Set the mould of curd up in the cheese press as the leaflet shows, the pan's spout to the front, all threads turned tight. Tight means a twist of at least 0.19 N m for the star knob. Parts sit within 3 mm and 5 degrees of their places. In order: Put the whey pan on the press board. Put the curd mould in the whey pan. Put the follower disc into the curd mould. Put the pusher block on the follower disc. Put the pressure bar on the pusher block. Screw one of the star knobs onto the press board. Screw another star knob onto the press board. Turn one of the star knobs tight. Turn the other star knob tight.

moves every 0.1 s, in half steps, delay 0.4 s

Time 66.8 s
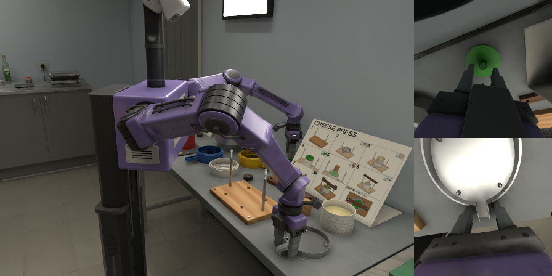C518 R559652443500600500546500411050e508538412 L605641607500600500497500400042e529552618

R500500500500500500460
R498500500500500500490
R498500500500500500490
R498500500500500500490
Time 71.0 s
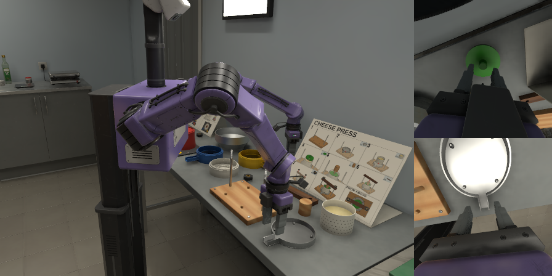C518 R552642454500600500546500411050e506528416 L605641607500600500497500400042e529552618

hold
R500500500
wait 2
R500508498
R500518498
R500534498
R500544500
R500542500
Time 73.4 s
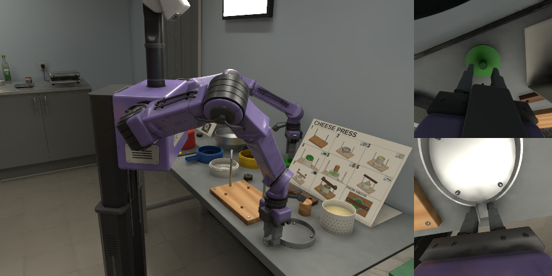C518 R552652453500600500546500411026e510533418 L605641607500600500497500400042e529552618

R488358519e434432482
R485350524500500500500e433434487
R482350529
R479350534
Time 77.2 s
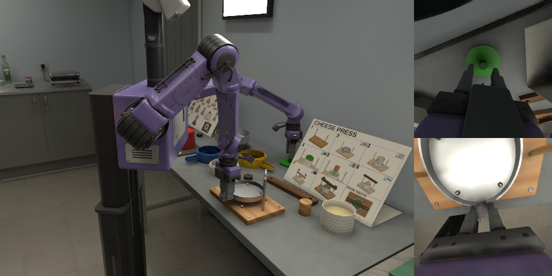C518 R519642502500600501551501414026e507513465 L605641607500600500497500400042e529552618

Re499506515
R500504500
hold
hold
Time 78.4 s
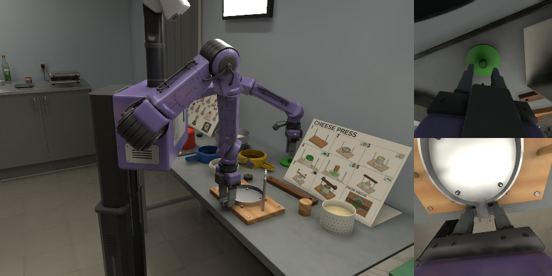C518 R520647503500600501551501414044e508516469 L605639607500600500497500400042e528552618

R537390483500532500500 L500502500
R554378477500546500500 L500498500502498500500
R565374471500556500500 L500498500
R571372471500560502500
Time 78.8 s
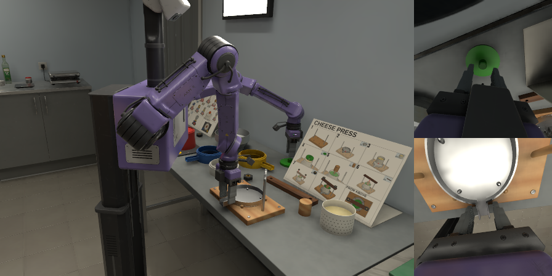C518 R520641502501600501549500413039e505511463 L605641607500600499497499400042e529552618

R579378467500562502500 L500500500500500500500
R588390463500564502500
R605418457499566502500
R620448452498566500500
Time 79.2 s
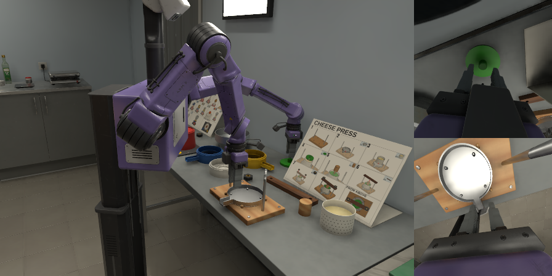C518 R527624499501600501530500405028e499505452 L605641607500600500498500400042e529552617

R631482447498566500500
R635510444500564500500
R633534445500562500500
R629550446500562498500
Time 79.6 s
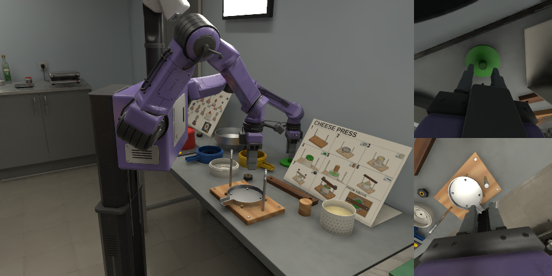C518 R543605493500600501490501400028e494502445 L605641607500600500498500400042e529552617

R625562446500562498500
R624568449498562499500
R622572449500562498500
R620572452500560498500
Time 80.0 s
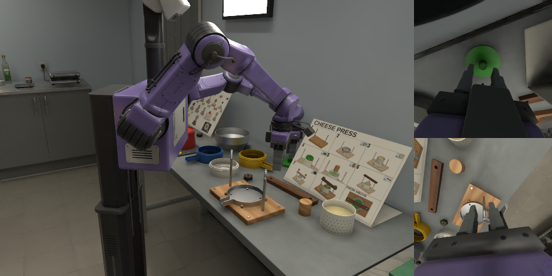C518 R565606484499600501456500410028e504510448 L605641607500600500498500400042e529552618

R609574456500554498500
R592574462500546498500
R562566475498530499500
R534554486
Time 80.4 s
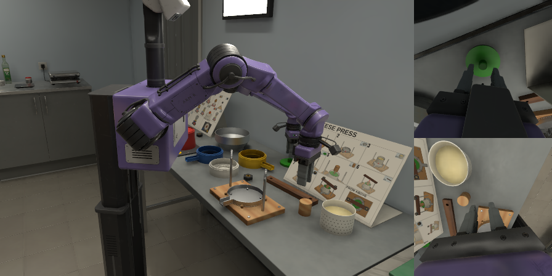C518 R585616475499600500428500431028e516525451 L605641607500600500498500400042e529552618

R514534497499506496500
R504518499
hold
R500502500500500500500
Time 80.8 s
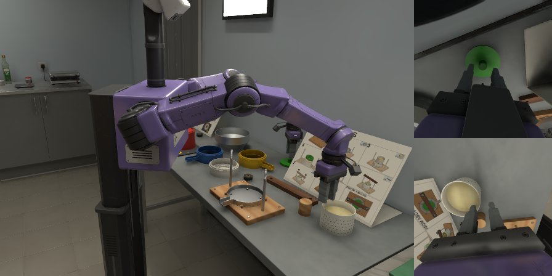C518 R599628469499600500413499450028e523542454 L605641607500600500498500400042e529552618

hold
R500500500
hold
hold
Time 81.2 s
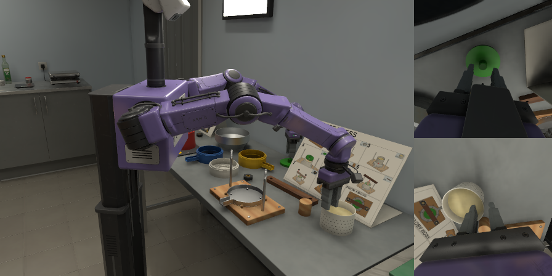C518 R600631469501600500412501452028e524543454 L605641607500600500498500400042e529552617

R500508500 L500508500
R500520500 L500518500
R500536500 L500532500
R500544500 L500540500
R500542500 L500540500
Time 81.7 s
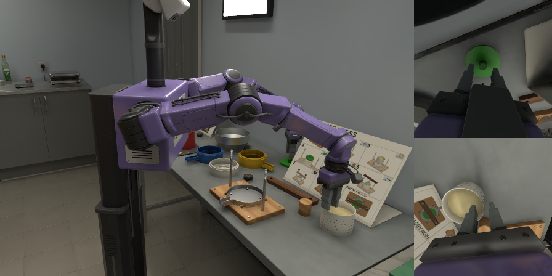C518 R600631469500600500412500452028e524543454 L605641607500600500498500400042e529552617

R500534500 L500532498
R500520500
L500508500
hold
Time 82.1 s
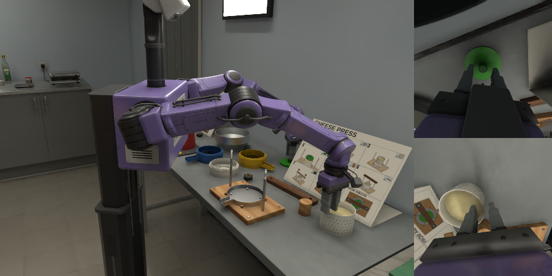C518 R600636469500600500412500452028e525548454 L605646607500600500498500400042e530555616

R500500500500500500472 L498500500500500500460
L498500500500500500460
L500500500500500500476
L500500500
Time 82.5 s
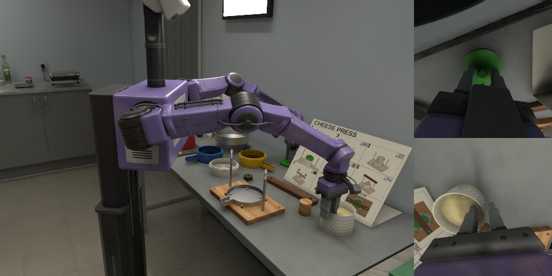C518 R600640469500600500412500452028e525549454 L605649607500600500498500400042e531556616

hold
hold
R500486498
R498470499
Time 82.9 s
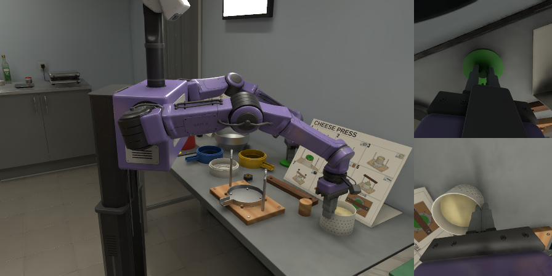C518 R600640469500600500412500452004e525550454 L605649607500600500498500400021e531556616

R494438501
R489408507
R475382516
R460370524
R442370532
R427378539
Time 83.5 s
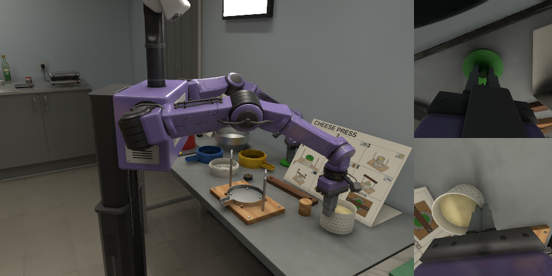C518 R600637469499600500412499452004e525547454 L605649606500600500498500400021e531556616

R412392545
R401402552
R396410555e415400515
R394414557
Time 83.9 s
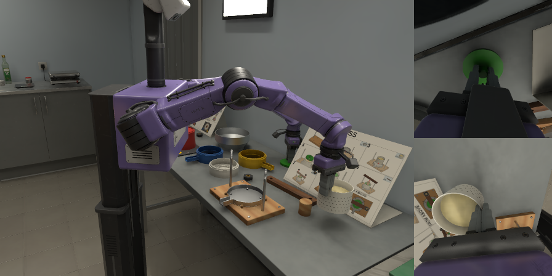C518 R594618472500600500412500452005e519531453 L605649606500600500498500400021e531556616

R392416558
R390418558
R386428559
R383440562
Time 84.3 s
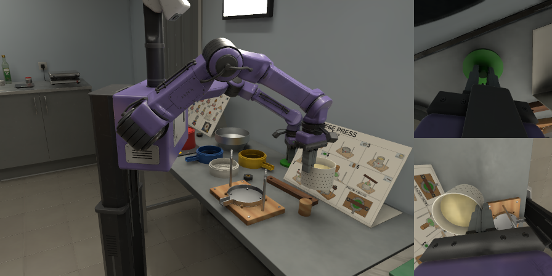C518 R578600481500600500412500452005e504509455 L605649606500600500498500400021e531556616

R379462563e415456503
R377484563e435468484
R382520560e469484470
R395556553500500500500e502500465
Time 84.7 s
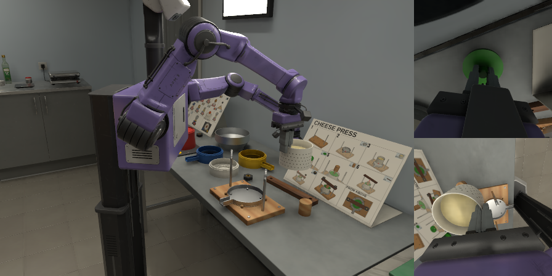C518 R560588490500600500412500452005e489498457 L605649607500600500498500400021e531556616

R418590544e530514481
R438614533e543522509
R454626525
R461630519
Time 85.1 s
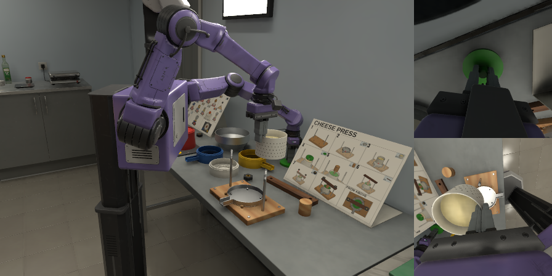C518 R541587500500600499412500452005e481494455 L605649607500600500498500400021e531556616

R471624515
R478612509
R487588505
R494562501
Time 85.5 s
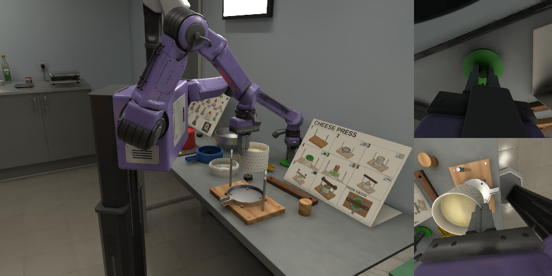C518 R531605506499600499412499452005e489498458 L605649607500600500498500400021e531556616

R498532500
R500512500
hold
R500498500501500498500
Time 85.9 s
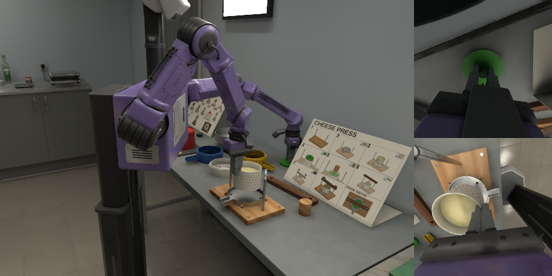C518 R527623507499600499412499452005e496504467 L605649607500600500498500400021e531556616

hold
hold
hold
R502500500501500496500
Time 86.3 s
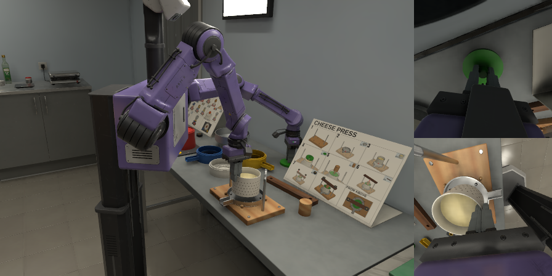C518 R527626508499600499412499452005e496504468 L605649607500600500498500400021e531556616

R502504501
R502512501
R500518502501500498500
R500524500
R500526500
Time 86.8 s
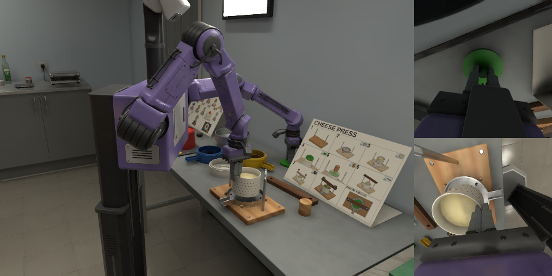C518 R527627507500600500412500452005e496504468 L605649607500600500498500400021e531556616

R500524500
R500518500
R500510500
hold
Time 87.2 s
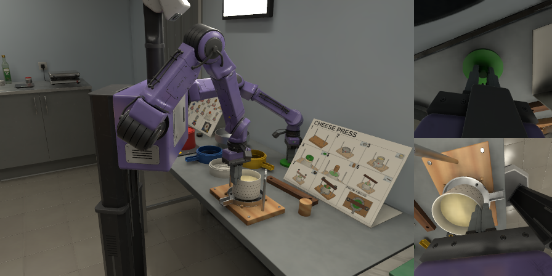C518 R527631508501600500412501452005e498506470 L605649607500600500498500400021e531556616

Re505502495
hold
hold
hold
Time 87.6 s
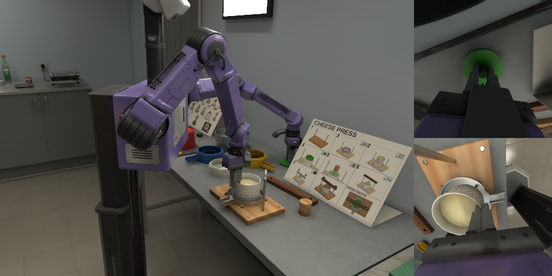C518 R528633508501600500412501452005e499508472 L605649607500600500498500400021e531556616

hold
R500502500500500500518 L500486498
L497470497
R500500500 L491438486500502500500e484466518
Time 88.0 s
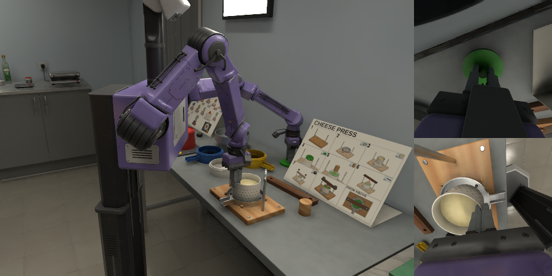C518 R527633508501600500412501452005e500508471 L605649607500600500498500400021e531556616

R500496498 L479412472500504500500e473450527
R500486498 L464394449500506500500e463438533
R500474498 L451390431500508500500
R505448495 L442392417500508502500
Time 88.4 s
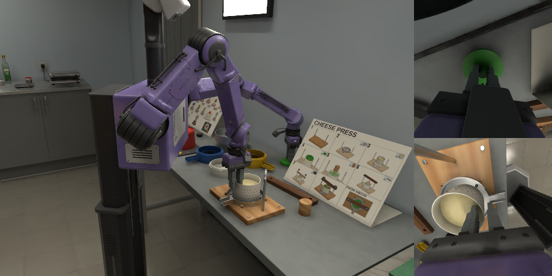C518 R528634508501600500412501452023e500508471 L605646606500600500498500400021e530554617

R511424487 L436396410500508502500
R526400478 L433398407499508502500
R537390465 L430404403499510502500
R551390453 L425430396499510502500e477456499
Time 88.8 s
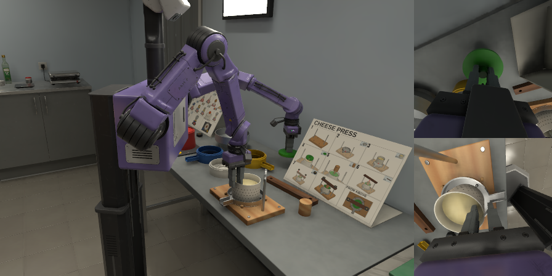C518 R528630508501600500412501452023e499506469 L598629597501600500494500400021e524543622

R561398445 L419460389500510502500e488464491
R575414433 L415488380500508502500e498470482
R585434425 L414500378500508500500e506470472
R594460417499500502500 L412506375500510500500e514468462
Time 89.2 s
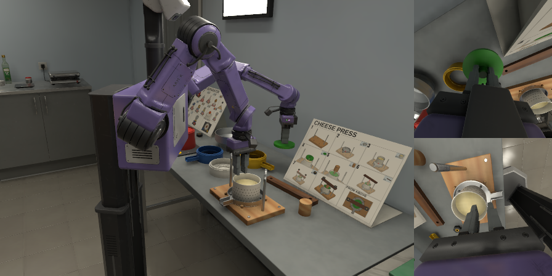C518 R533613503501600500412501452023e493500456 L587614582500600500489500401021e518533623

R597484412 L412506375500510500500e518468453
R600504409 L410508375499510502500e522468444
R599518412 L412510377499508502500e524470435
R594524417 L412508377499508502500e526470426
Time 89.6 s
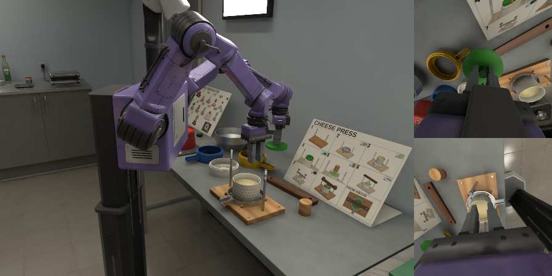C518 R546601492501600501412501452023e492501445 L574612563500600500484500401021e519529619

R582526428 L412508375498510500500e528472418
R558528448 L410508375498510500500e526474410
R534528468 L410510377498510500500e525478402
R515520486 L414516384498508500500e522484400
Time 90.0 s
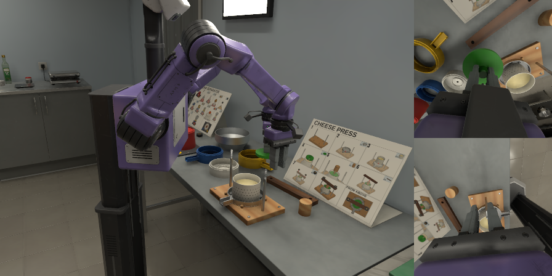C518 R560602479500600500412500452023e497505440 L561614545500600501480501402021e521525612

R505510497 L425520396498508500500e519492403
L446528426e517502424
L467532456
L488526482
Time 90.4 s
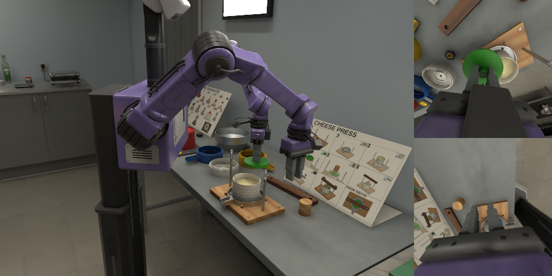C518 R569607470500600500412500452023e503512437 L545615523500600501474501403021e526519594

hold
L500506500
hold
hold
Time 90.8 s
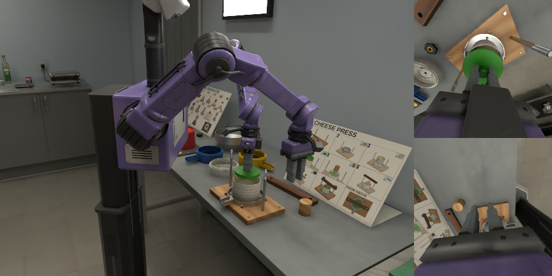C518 R569607470500600500412500452023e504512437 L538620514500600500472500404021e529519584

hold
hold
L498502499
L496506499502500500500
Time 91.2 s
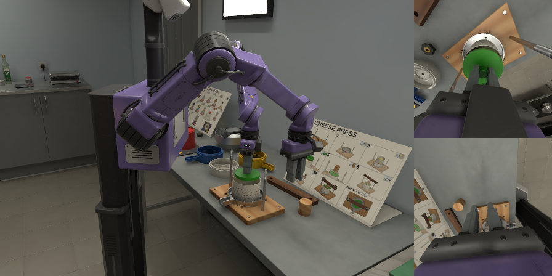C518 R569607470500600500412500452023e504512437 L538621514500600500472500404021e529520583

L496516499
L498526499
L500536500
L500540500
L500536500e514522491
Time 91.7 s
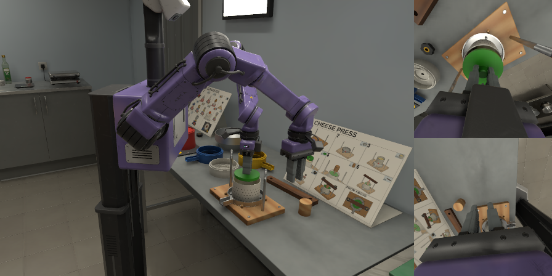C518 R569607470500600500412500452023e504512437 L538622514500600500472500404021e529520582

L500530500e513520495
Le508514498
hold
hold
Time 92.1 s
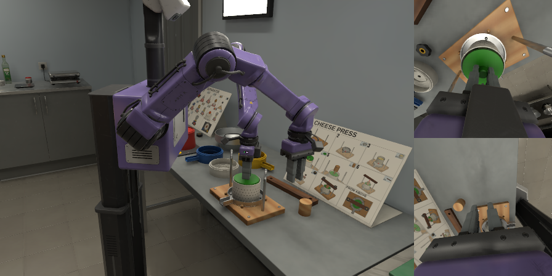C518 R569607470500600500412500452023e504512437 L538628513500600501472501404021e531522580

hold
R506506507500500500540 L498500500500502500515
R514516517500500500540
R528532534500500500539 L500500500
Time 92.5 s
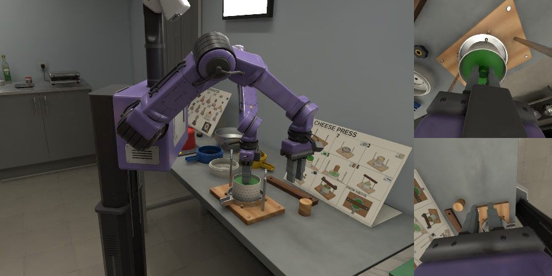C518 R569607470500600500412500452023e503512437 L538630513500600501472501404021e532524579

R541548552 L500496500
R555564567 L502486501
R563574578 L503472503
R568580583 L507444511
R567582585 L512422524500504502500
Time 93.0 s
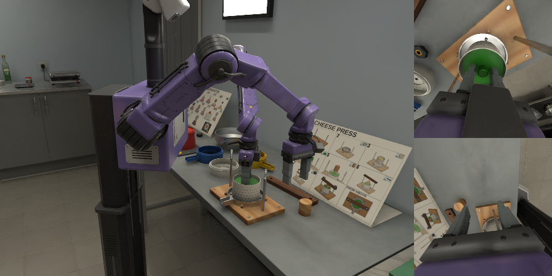C518 R572610473500600500412500452066e508515441 L538630513500600501471501404036e532524579

R559582577 L528416549500510500500e471478581
R547580563 L545424578500516502500
R532568542 L558442601500520500500
R518552523 L567454614500524502500e469518616
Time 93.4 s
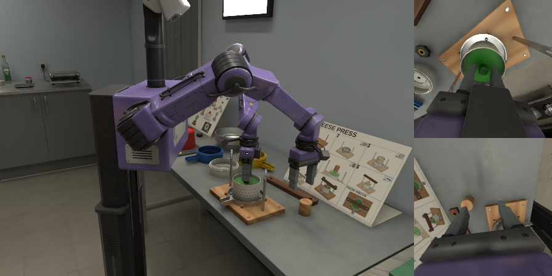C518 R582622485499600500412499452066e518529452 L538625514500600501471501404036e529520583

R508530508 L570462617500526500500e466528612
L571464619500526500500e465534605
L571466619500524500500e462536595
L569468620502524500500e462536583
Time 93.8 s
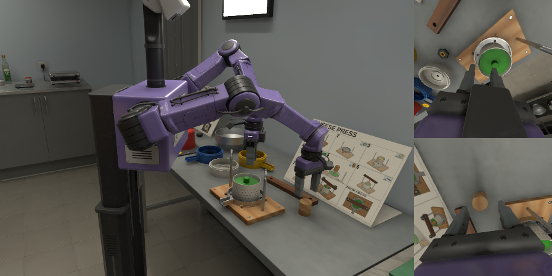C518 R590634495499600500412499452066e523543460 L546613526500600500463500407036e524520600

L565478612502522500500
L558488600502520500500
L541506571502514500500
L524520542502510500500
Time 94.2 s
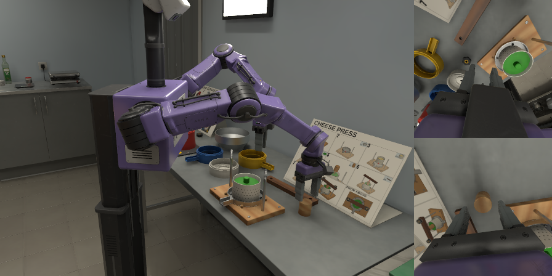C518 R590637495500600500412500452066e524544461 L557607545500600499450499413036e518526617

L510522518
L503514505
hold
hold
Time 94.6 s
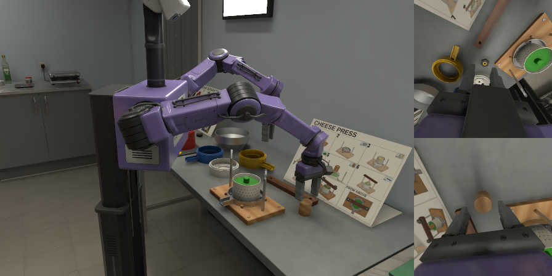C518 R590637495500600500412500452066e524544461 L566605560500600499442499419036e515530624

hold
R500510500
R500522498500500502500
R500540498
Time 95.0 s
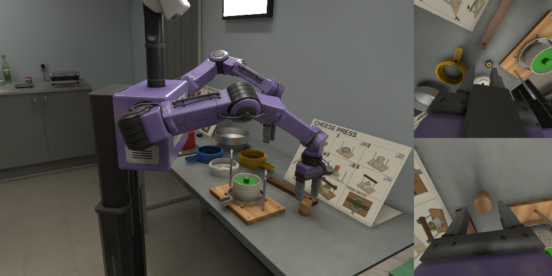C518 R590637495500600500412500452066e524544461 L567607561500600500440500420036e515531624

R500552498
R500550500
R500540500
R500522500
hold
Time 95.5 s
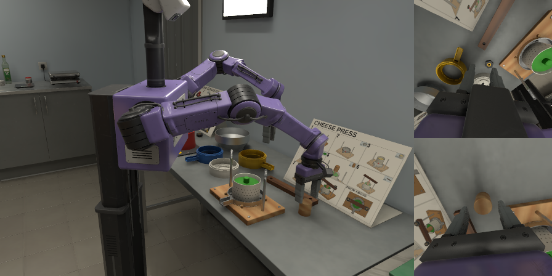C518 R590641495499600500412499452066e525548461 L567607561500600500440500420036e515531624

hold
R500500500500500500460
R500500500500500500460
R500500500500500500460
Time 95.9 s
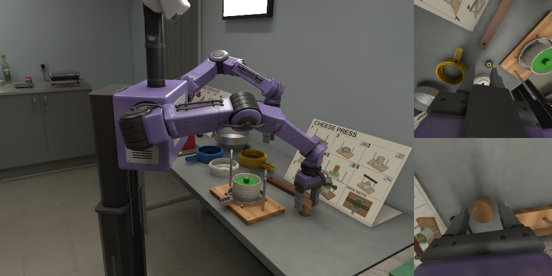C518 R590647495499600500412499452066e525551462 L567607561500600500440500420036e515531624

R500500500500500500490
R500500500500500500490
R500500500500500500490
hold
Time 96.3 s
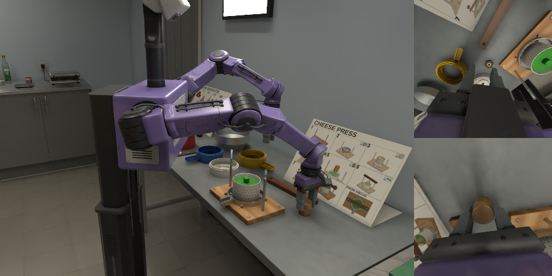C518 R590647495499600500412499452043e525551462 L567607561500600500440500420036e515531624

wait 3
R498488500
R496472501
R485444506
R466420512
R439408520
R412408529
R393414535
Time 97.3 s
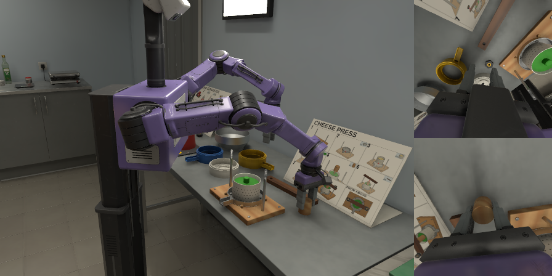C518 R590644495499600500412499452043e525548461 L567607561500600500440500420036e515531624

R386418539
R382424540
R378432541
R372444542
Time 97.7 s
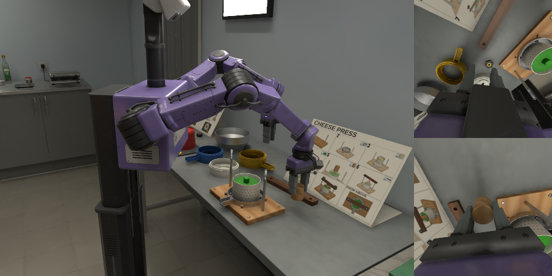C518 R578629499500600500412500452043e519530460 L567607561500600500440500420036e515531624

R368456543
R374472541
R387488536
R420508527
